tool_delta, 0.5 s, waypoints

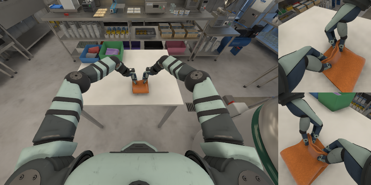R 37 569 486, -33 82 -47, -38 34 86, 0, tips 13 29 106, 20 42 105, 3 42 106, -11 38 102. L -24 571 479, 38 82 -43, -29 -34 -89, 0, tips 12 -30 105, 18 -43 106, 2 -42 105, -11 -38 102. Base. Head 0 56. Camera 1409, 0 83 56, 100 0 0

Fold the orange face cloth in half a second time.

R497504497500500501499t502527489i496487494m501491496r500500500 L501494499498500501499t503477490i499515494m501506497r500501501 B500500500
